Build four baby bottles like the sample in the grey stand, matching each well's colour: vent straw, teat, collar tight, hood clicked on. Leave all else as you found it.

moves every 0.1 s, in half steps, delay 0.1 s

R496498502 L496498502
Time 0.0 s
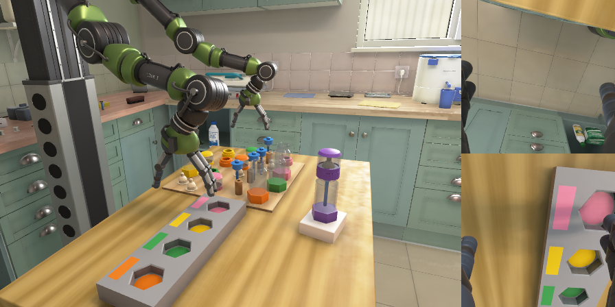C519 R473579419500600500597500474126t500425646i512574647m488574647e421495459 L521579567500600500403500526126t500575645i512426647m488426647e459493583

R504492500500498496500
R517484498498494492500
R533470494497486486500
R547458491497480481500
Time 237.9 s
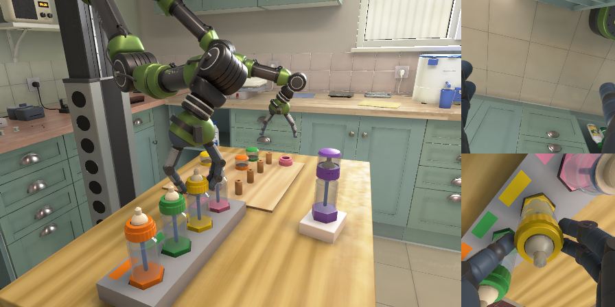C519 R484567395502600501592498539043t500469645i512529647m488529647e438514463 L553591576500600500403500526126t500575645i512426647m488426647e492505593

R499496503500456500500t500496500i500504500m500504500
R499498503500414500500t500496500i500505500m500506500
R501498502500384500500t500497500m500504500
R498498501500370500500t500498500
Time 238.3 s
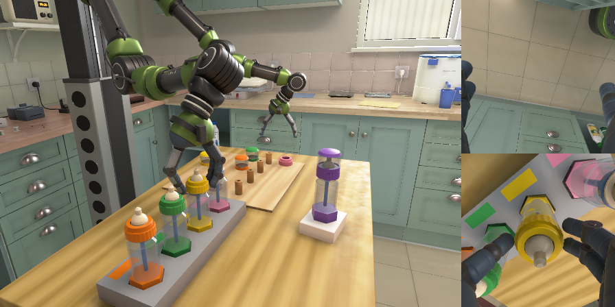C519 R485567395502600502570497571051t500465645i512534647m488534647e435518468 L553591576500600500403500526126t500575645i512426647m488426647e492505593

R498496501499364498500
R498498501497362499500
R499498503497362499500
R500498500497368499500t500504500i500496500m500496500
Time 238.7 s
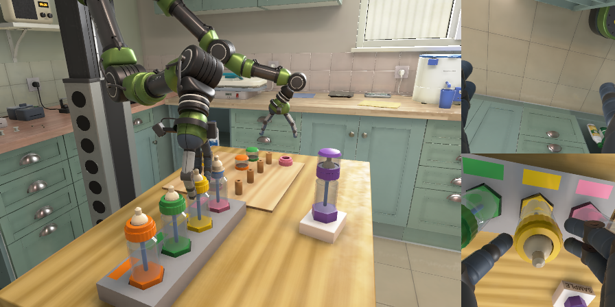C519 R485567395500600503507497600053t500465645i512535647m488535647e428523473 L553591576500600500403500526126t500575645i512426647m488426647e492505593

R500496500497400499500t500505500i500495500m500495500
R499496498496440497500i500495500m500495500
Rt500505500i500495500m500495500
R496498502500500500500t500504500i500495500m500495500
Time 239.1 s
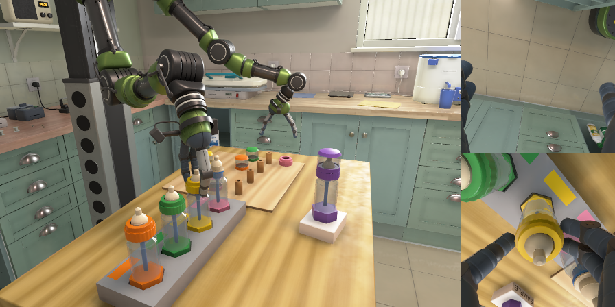C519 R485566395499600502455498589044t500469645i512531647m488530647e423525475 L553591576500600500403500526126t500575645i512426647m488426647e492505593

R496500502500544500500t500499500i500499500m500499500
R496500502500588500500t500504499i500497499m500496499
R496500502500620500500t500510498i500493498m500493498
R498500501500634500500t500514497i500491498m500490498
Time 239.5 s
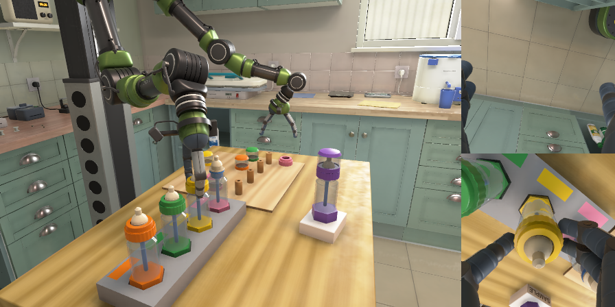C519 R485567395500600503482497598041t500470645i512528646m488528647e424525475 L553591576500600500403500526126t500575645i512426647m488426647e492505593

R498500501498640501500m500491498
R498500501498642501500t500513497i500490498m500490498
R496500502498642501500
R496500502499634503500t500510498i500492499m500492499
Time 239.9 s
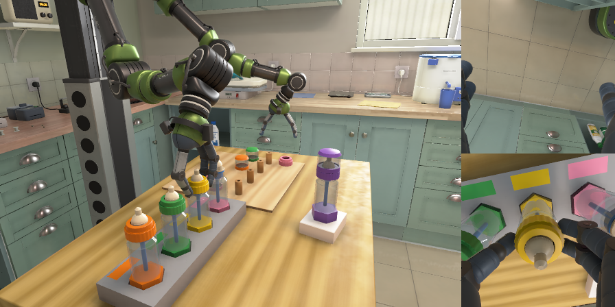C519 R485567395502600502559497581039t500472645i512528646m488528646e432520470 L553591576500600500403500526126t500575645i512426647m488426647e492505593

R496498502499598503500t500503500i500498500m500497500
R496496502501558502500t500499500i500501500m500501500
Rt500498500i500502500m500502500
Rt500497500i500503500m500503500
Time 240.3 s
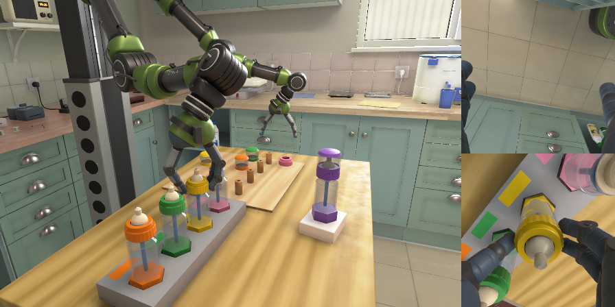C519 R484567395502600500593498538042t500470645i512529647m488529647e438514463 L553591576500600500403500526126t500575645i512426647m488426647e492505593

Rt500496500i500504500m500504500
Rt500495500i500506500m500505500
Ri500504500
hold
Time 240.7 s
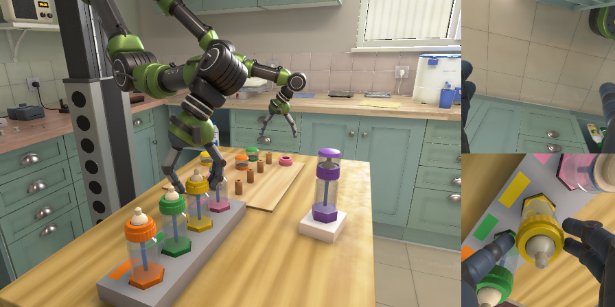C519 R484567395502600501593498537051t500466645i512534647m488533647e438514463 L553591576500600500403500526126t500575645i512426647m488426647e492505593

R499498503500476500500
R499496503500432500500
R499496503500394500500
R498496501500372500500
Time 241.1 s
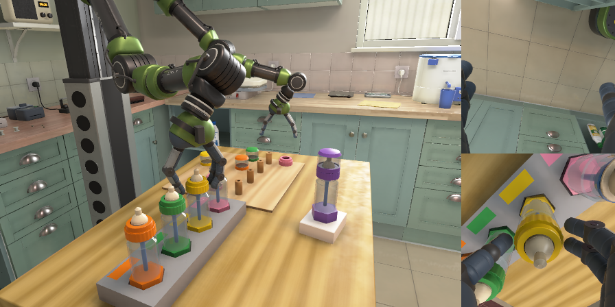C519 R485567395502600502577497564053t500464645i512535647m488535647e436517467 L553591576500600500403500526126t500575645i512426647m488426647e492505593

R498496501497364499500
R498498501497362499500
R499498503497362499500
R501498502497362499500
